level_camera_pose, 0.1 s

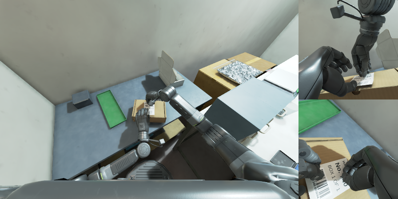R 6 577 443, -8 100 2, -65 -6 76, 0, tips 18 42 122, 21 56 124, 5 55 123, -13 59 121, -28 63 110. L -11 555 351, 18 44 88, 27 84 -48, 29, tips 15 -24 124, 21 -69 125, 4 -68 125, -13 -69 122, -28 -71 109. Base. Head 0 50. Camera 664, 0 76 64, 100 0 0
R501644361492600502435494576000t500500500i500500500m500500500r500500500l500500500 L497639338518544588527584452029t500500500i500500500m500500500r500500500l500500500 B500500500 E500500

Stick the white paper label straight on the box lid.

R502647360493600501435495576008t497493502i500503501m500503502r500501500 L495638337516545588525584453029i500499500m500499500r500499500l500499500
